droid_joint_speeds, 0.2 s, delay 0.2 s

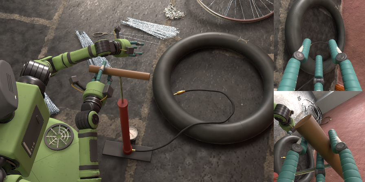R joints 84 8 -70 114 -120 30 -61, 331 259 727, 0 99 -11, 0 11 99, 39. L joints -21 33 41 117 18 -68 -60, 378 608 402, 56 56 -61, 44 43 79, 38. Torso joints 222. Camera 653 -548 2007, -13 50 -86, 98 20 -2

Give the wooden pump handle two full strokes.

[-0.56, 0.09, -0.30, -0.04, -0.42, -0.27, -0.23, 0.99, 0.00, 0.00, 0.00, 0.00, 0.00, 0.00, 0.00, 0.63, 0.000]
